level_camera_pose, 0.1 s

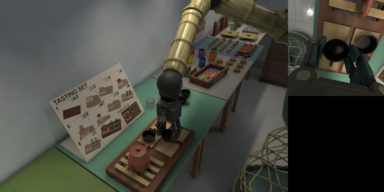R 73 601 627, 1 100 1, -76 0 64, 56. Camera 1460, -2 56 83, 100 4 0
R518650407501600501424500564056

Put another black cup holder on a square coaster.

R517654402500600501418499557051
